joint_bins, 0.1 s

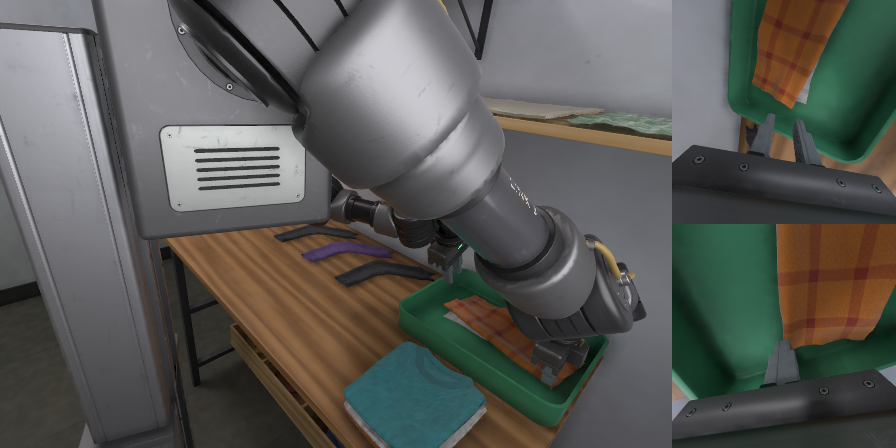R joints 47 6 -49 36 -49 -47 -30, 625 -154 32, 18 2 -98, 92 35 17, 0. L joints 28 4 -55 85 48 -92 -64, 558 98 136, 38 15 -92, -85 -33 -40, 26. Torso joints 934. Base. Camera 16 -485 585, 34 85 -41, 94 -35 5

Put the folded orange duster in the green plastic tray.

128 128 128 127 129 129 127 0 128 128 128 128 128 128 128 61 128 128 128 128
